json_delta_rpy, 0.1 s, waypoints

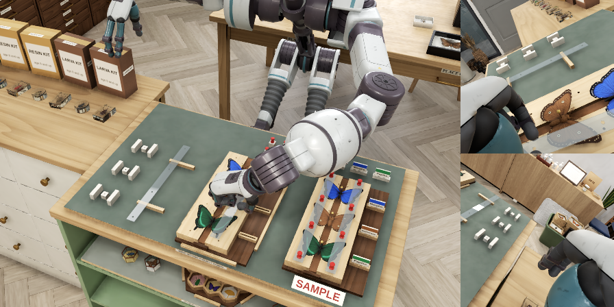R 541 -428 233, 0 0 -100, 100 0 0, 119, tips 21 -14 152, 30 130 154, 6 130 155. L 922 89 62, -13 2 -99, -4 100 2, 7, tips 23 -38 134, 27 -75 135, 9 -56 79. Base. Camera 1681 392 988, -69 -28 -67, -38 93 0

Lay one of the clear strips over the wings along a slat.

{"right": {"position": {"x": -0.2, "y": 0.2, "z": 0.1}, "thumb": {"thumb_x": -0.1, "thumb_y": 0.1, "thumb_z": 0.0}, "index": {"index_x": 0.0, "index_y": -0.1, "index_z": 0.0}}, "left": {"position": {"x": -1.1, "y": 1.0, "z": -11.5}, "rotation": {"roll": 1.5, "pitch": 1.7, "yaw": 1.5}, "grip": 0.00, "thumb": {"thumb_x": 1.2, "thumb_y": -6.7, "thumb_z": -3.1}, "index": {"index_x": 1.0, "index_y": 5.8, "index_z": -2.6}, "middle": {"middle_x": 0.0, "middle_y": 0.0, "middle_z": 0.7}}, "base": {"forward": -0.2, "left": -0.1, "turn_left": 0.0}}
